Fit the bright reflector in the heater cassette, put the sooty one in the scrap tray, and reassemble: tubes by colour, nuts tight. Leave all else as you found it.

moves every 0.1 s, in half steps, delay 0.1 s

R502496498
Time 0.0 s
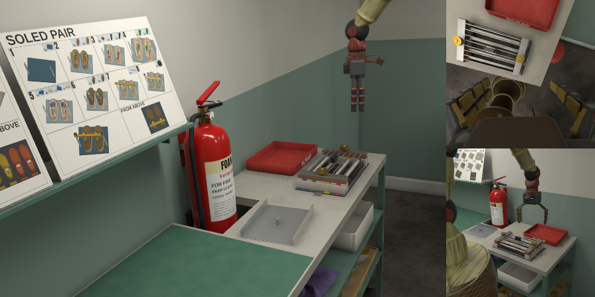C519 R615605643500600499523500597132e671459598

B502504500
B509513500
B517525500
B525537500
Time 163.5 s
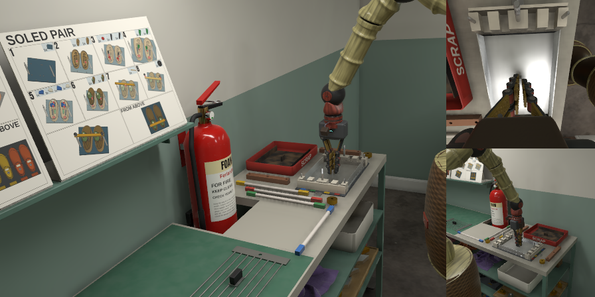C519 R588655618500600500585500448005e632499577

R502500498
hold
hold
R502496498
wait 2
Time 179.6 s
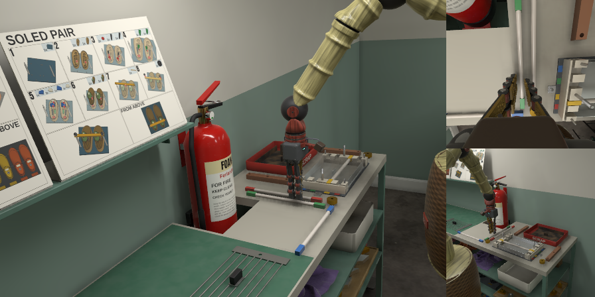C519 R547652568500600500553500585018e612501550

R503498504
hold
hold
hold
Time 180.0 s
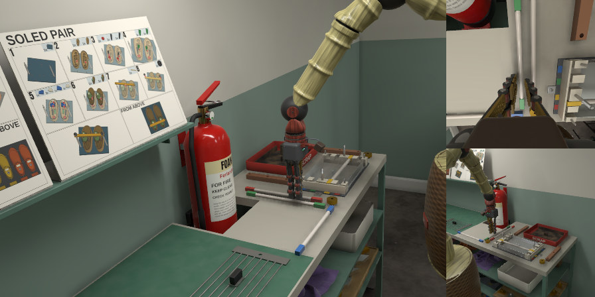C519 R547652568500600500553500585018e612501550

R502510500
R502524502
R502528502
R500518502
R502508500
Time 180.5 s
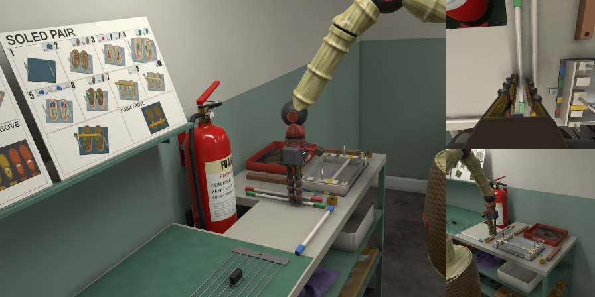C519 R547656569500600500553500585018e610504551

hold
hold
R502496502500500500489
hold
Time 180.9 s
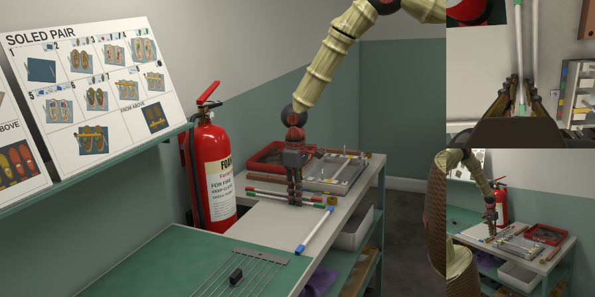C519 R547658568500600500553500585018e609505551

hold
hold
hold
hold
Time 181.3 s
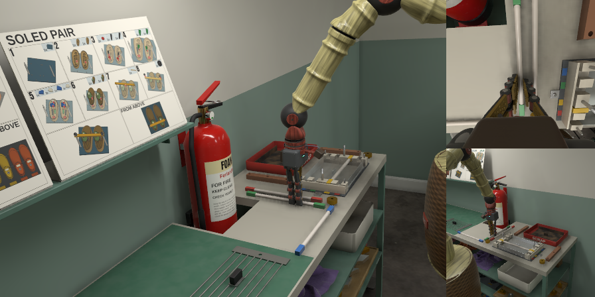C519 R547658569500600500553500585011e609505551

hold
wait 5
R504496499
hold
hold
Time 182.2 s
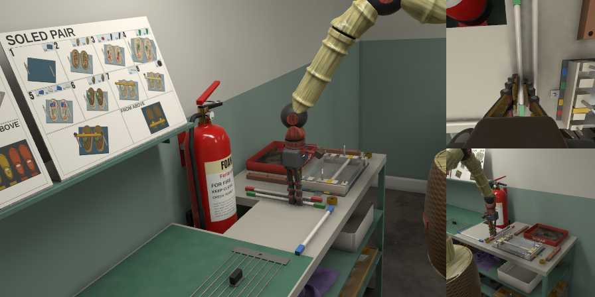C519 R547658569500600500553500585011e609505551

hold
R502480502
R503460504
R508434511500496500500
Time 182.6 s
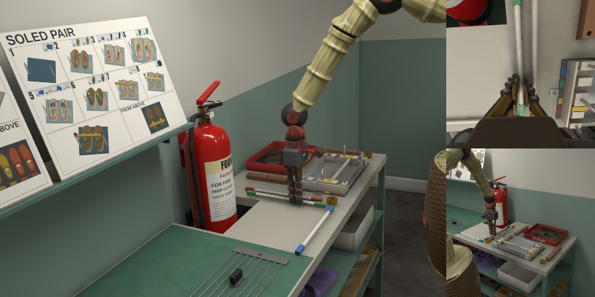C519 R547656569500600500553500585011e610504551

R517418522500488500500
R533410548500472500500
R551418573500456500500
R561434588500444498500
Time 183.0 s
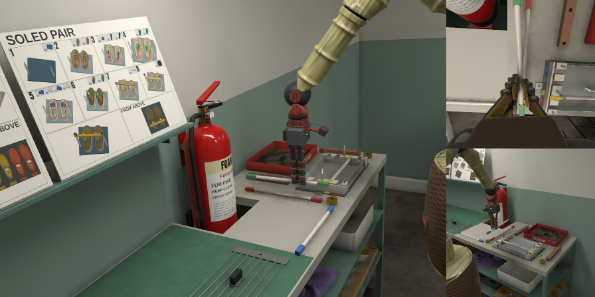C519 R551640575500600500540500591011e619495551

R562450594502436498500
R560466592504432497500
R559474588502430500500
R561480586502430500500
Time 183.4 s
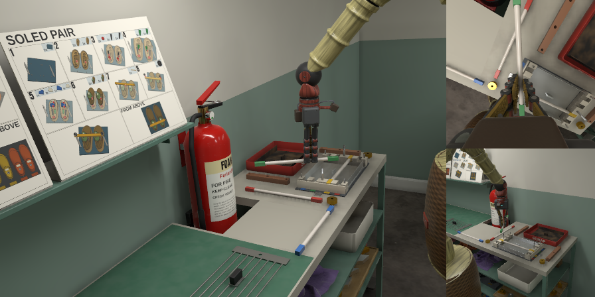C519 R563631593500600500496500600011e630489557

R561484586502430500500
R561490588504430497500
R559498588504430497500
R562512592504432497500
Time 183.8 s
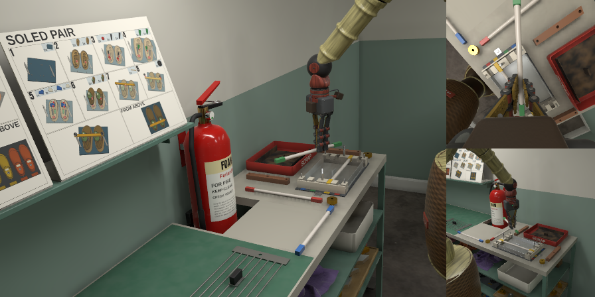C519 R575628611499600500449500586011e637487563

R564528592502436500500
R556554581502448500500
R544574564502462500500
R528576536502478500500
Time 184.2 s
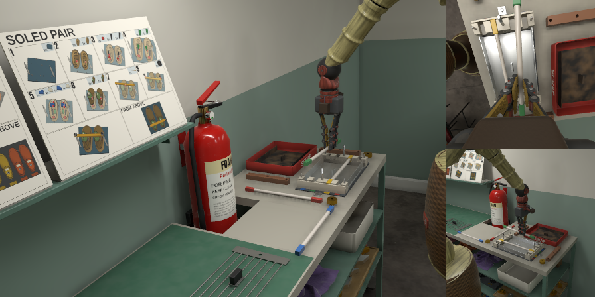C519 R587636629499600499419500558011e639491574

R510556515504490499500
R504528499
R503508495
R502498498
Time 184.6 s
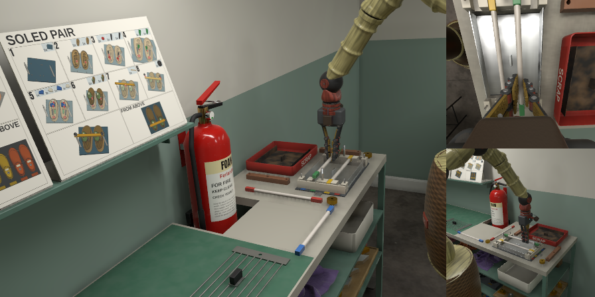C519 R589646632500600501415500552011e636497580

hold
R500498498498500500500
hold
R500498498
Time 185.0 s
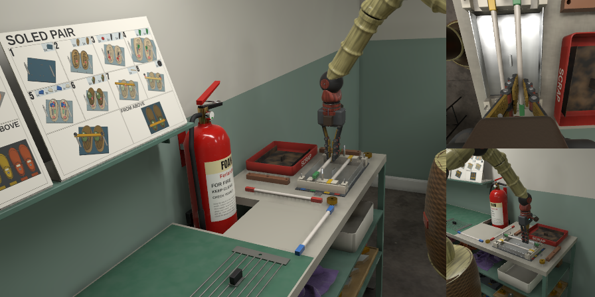C519 R589647632500600500415500552011e636497581

R500502498
R497506496498500502500
R499506496
R503502495
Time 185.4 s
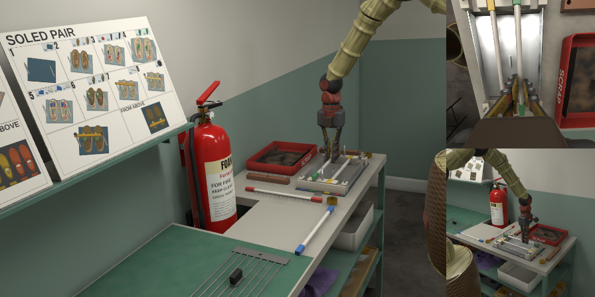C519 R589648632499600499415500552011e635498581

hold
R505496495
R504496497
R500498498
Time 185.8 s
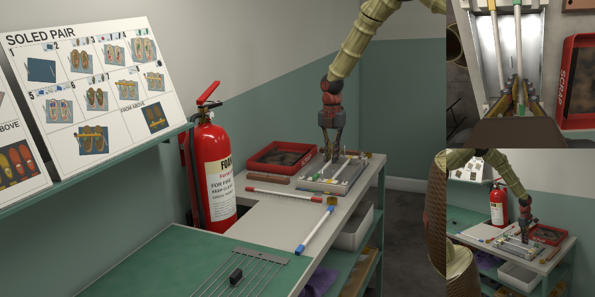C519 R589649632499600499415499552011e635498582

R498498500
R498498500
hold
R502498498
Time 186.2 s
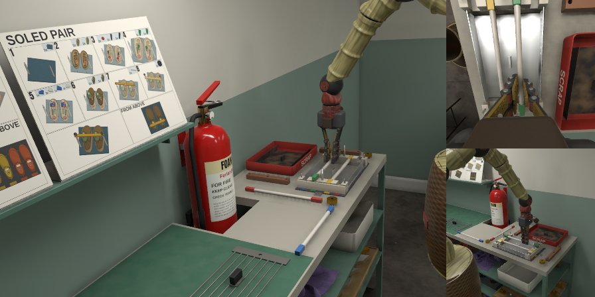C519 R589649632499600499415500552011e635499582

R504502497
R504506497
R502508498
R500508498
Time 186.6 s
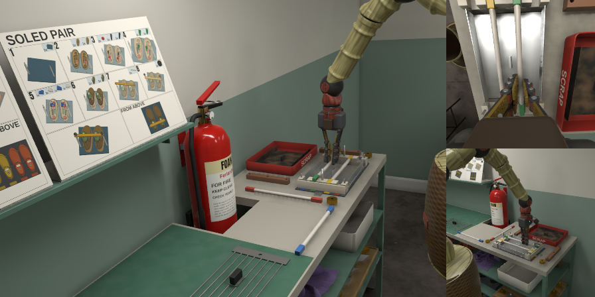C519 R589650632499600499415500552011e635499582

R500506498
R502504498
hold
hold
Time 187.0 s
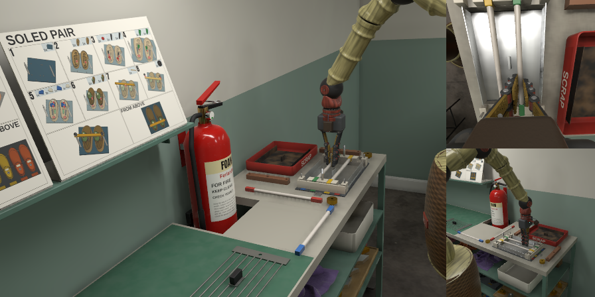C519 R589652632499600499415500552011e634501583

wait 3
R501496496
hold
R501496496
hold
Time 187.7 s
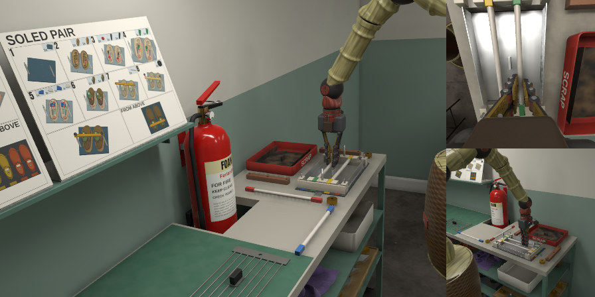C519 R589652632499600499415499552011e634501583

hold
R502496498500500500510
R502496498500500500508
hold
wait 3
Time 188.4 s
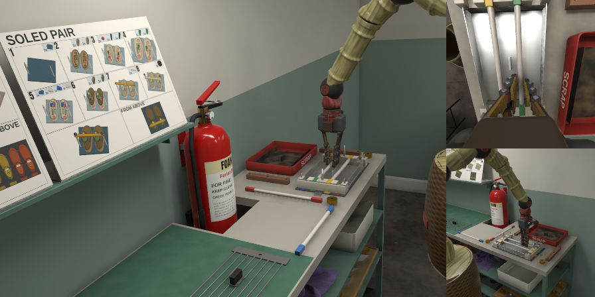C519 R589652632499600499415500552018e634501583

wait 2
R500478498
R499458494
R486440484502508502500
R471440468502522502500
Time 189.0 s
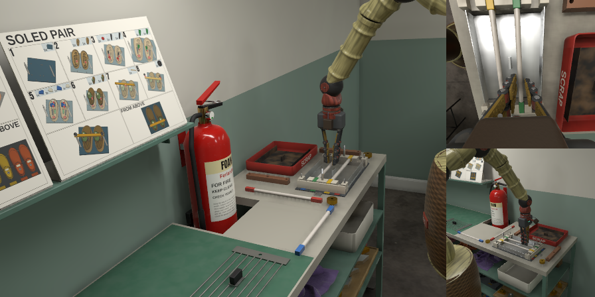C519 R589648632499600499415499552019e635498581

R441454444505544503500
R418474423505562507500
R409490416507572507500
R416496419509576507500
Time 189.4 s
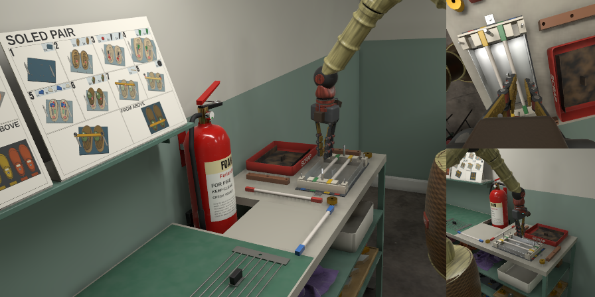C519 R578640621497600503432495574019e634493572

R420500425509576507500
R425500426509576507500
R425498428509574505500
R422500424510576503500
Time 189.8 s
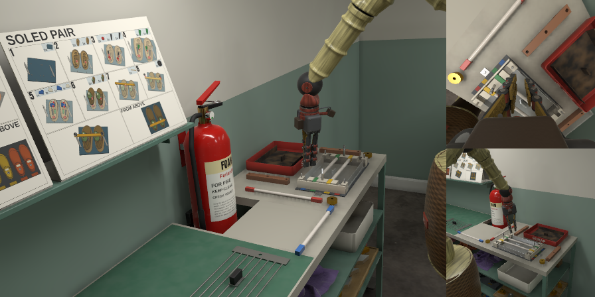C519 R561640606498599513480487597019e625494562

R416506421510578501500
R416520419510574499500
R420538425508564499500
R444548446504544499500
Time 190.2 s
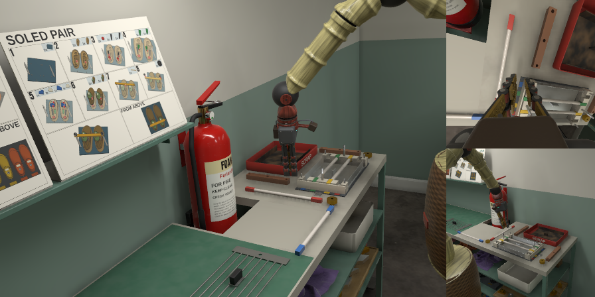C519 R543642590507598520531479593019e612502553

R472548472502524500500
R493530491
hold
R502496502
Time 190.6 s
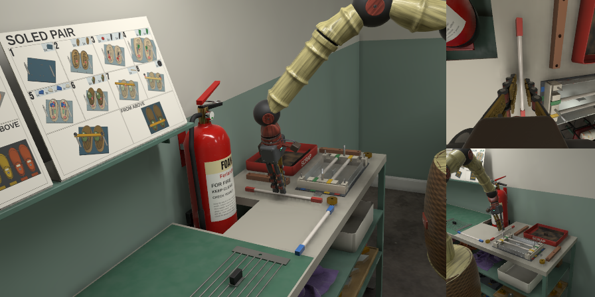C519 R535652582514597521550475583019e601512550

hold
hold
hold
hold
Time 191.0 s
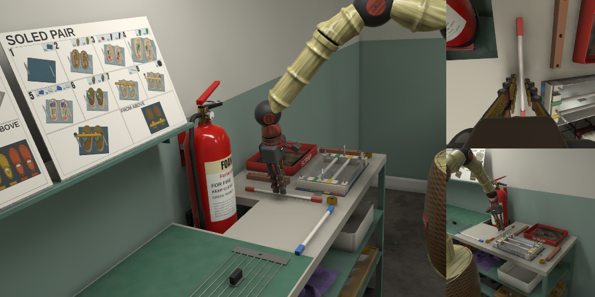C519 R535652582512597521550476583019e601511550

R503498506
hold
hold
hold
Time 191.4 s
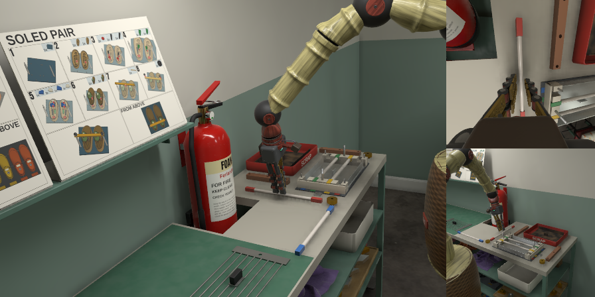C519 R535652583512597521550476583019e601512550

R505508503
R505522505
R507526507
R505518507
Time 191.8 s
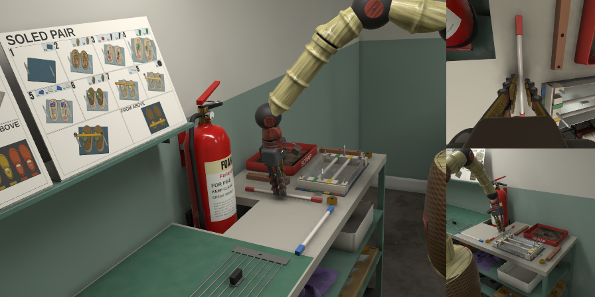C519 R535655583513597521550476583019e600513551

R505508503
R504500501
hold
R502498502500502500488
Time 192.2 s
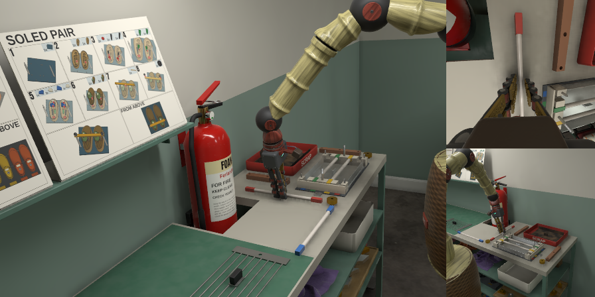C519 R536657584512597521550476583019e600514551

hold
hold
hold
hold
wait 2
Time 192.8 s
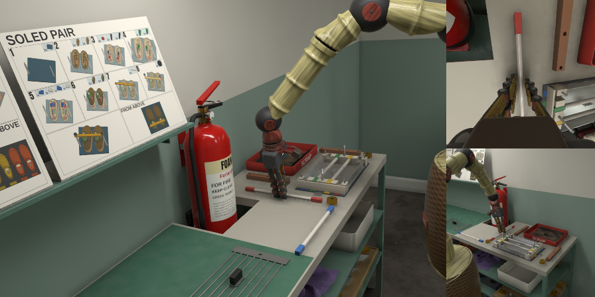C519 R536657584513597520550476583019e599515552

hold
hold
hold
hold
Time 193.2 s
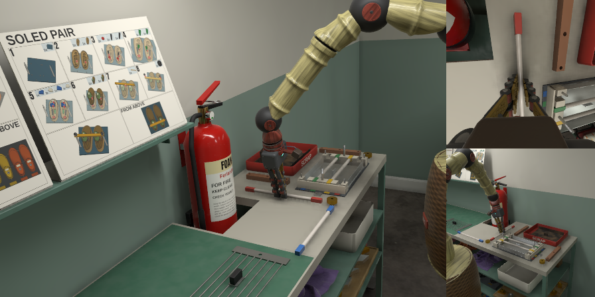C519 R536657584513597521550476583011e599515552

hold
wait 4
R504496499
hold
hold
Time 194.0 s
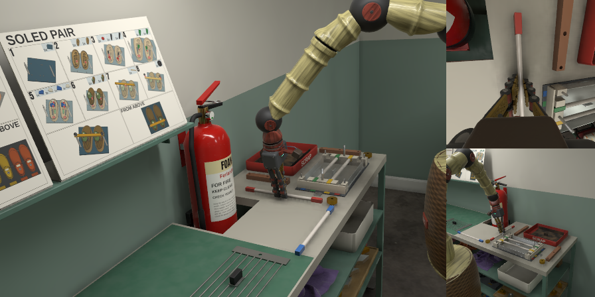C519 R536657584513597521550476583011e600515552

hold
R500480500
R502460502
R513432506500504502500
R530418512500514500500
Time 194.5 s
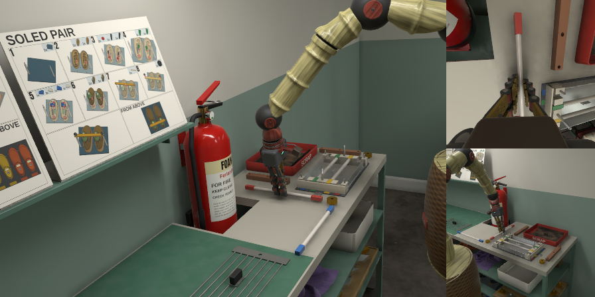C519 R536654584513597521550476583011e601512551

R556414524500532500500
R582426535498550498500
R595446541498562498500
R595464541498566498500
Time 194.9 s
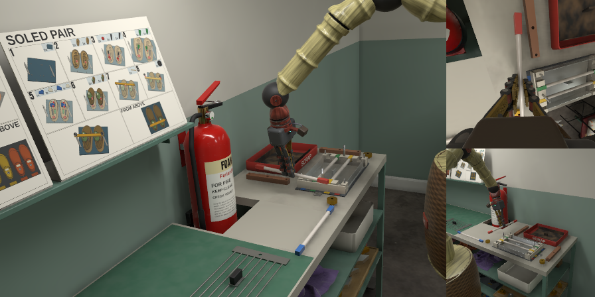C519 R546638588515597518566476571011e612501552

R593480539500568498500
R590488537500570498500
R590492537500570498500
R588492538500570498500
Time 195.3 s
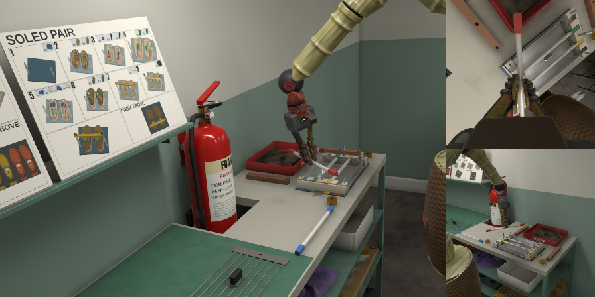C519 R565633596522597508592477532011e622496558

R590494535500570498500
R590496537500568500500
R597506539500568500500
R597518540500564500500
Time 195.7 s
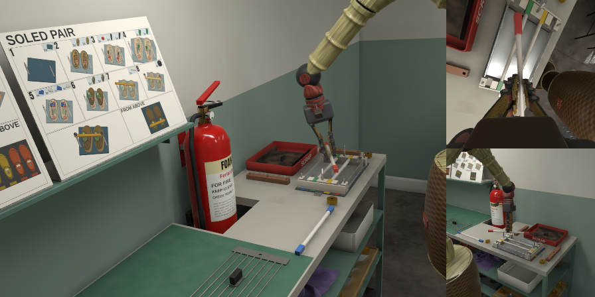C519 R583632604523597496596476484011e631493564

R580542533500550498500
R554556522500532498500
R525556508502514498500
R508542501
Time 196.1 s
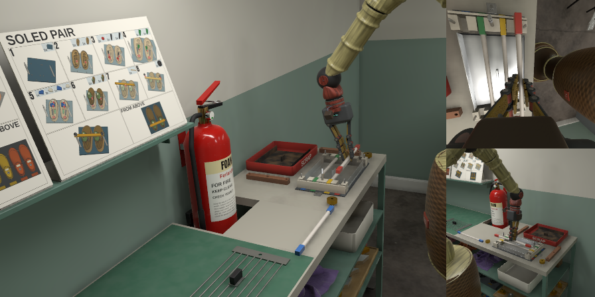C519 R599640611520597486584476451011e636495572

R502520498
hold
R502496498
hold
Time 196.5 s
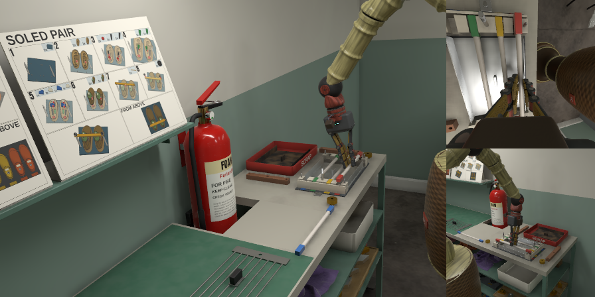C519 R600646611520597487583476449011e634497574

hold
hold
R499496496
hold
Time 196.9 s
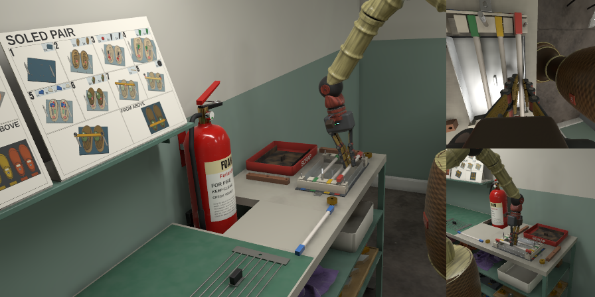C519 R600647611520597487583476450011e634497574

hold
hold
R502500498
R503504495
R503506495502502500500
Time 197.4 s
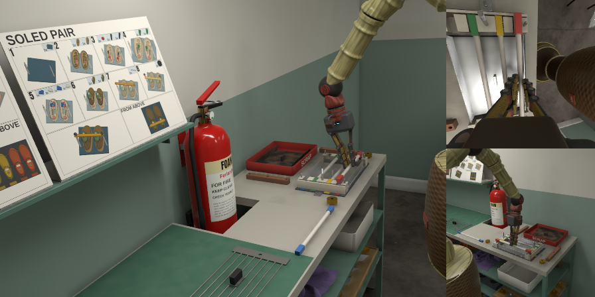C519 R600647611520597487583476450011e634497574

R502502498
R498500500
hold
R498498500
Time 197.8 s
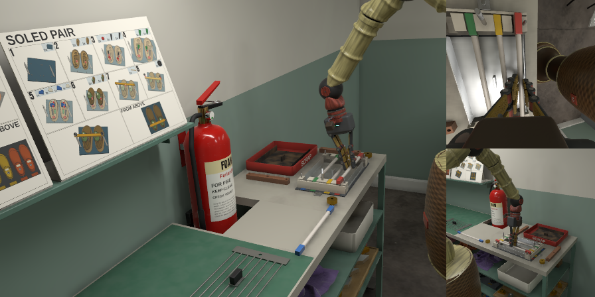C519 R600648611521597488582476449011e633498575

R500498500
R504498497
hold
hold
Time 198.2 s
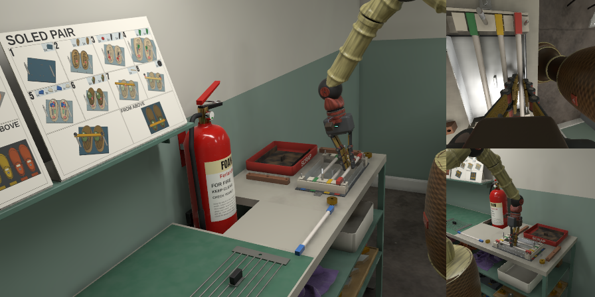C519 R600648611520597488583476449011e633498575

R502498498
R502502498497500496500
R500506498495500493500
R500508498495502491500
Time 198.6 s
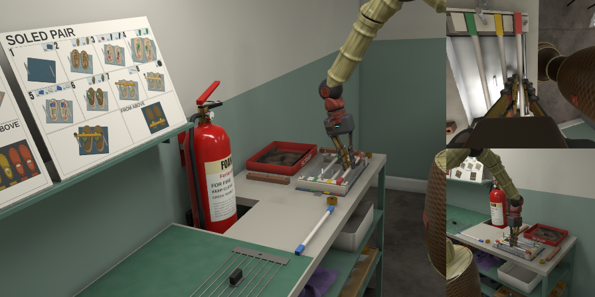C519 R600649611521597487583475449011e633499575

R500508498497502492500
R502506498
R502506498
R502504498500500502500
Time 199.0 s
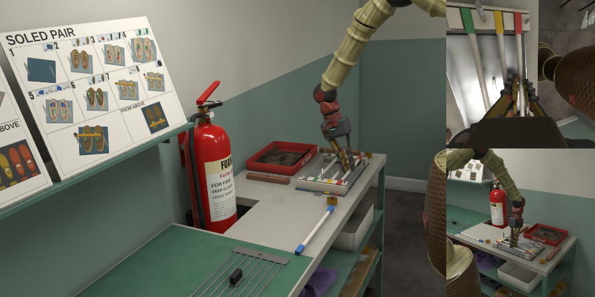C519 R600651611526595484581469450011e630502578

hold
hold
R500496498
hold
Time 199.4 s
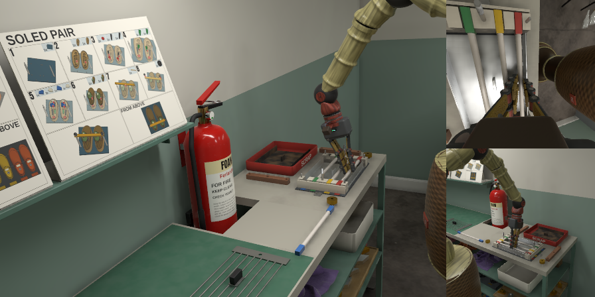C519 R600652611525595484581470450011e629502578

hold
R502496498
R502498498500500500510
R502498498500500500507
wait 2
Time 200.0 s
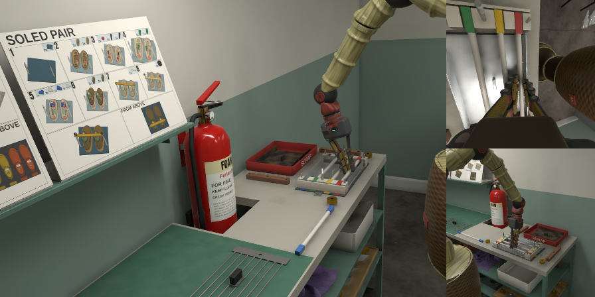C519 R600652611526595484581470450011e629502578

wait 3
R502496498
hold
hold
R500480500
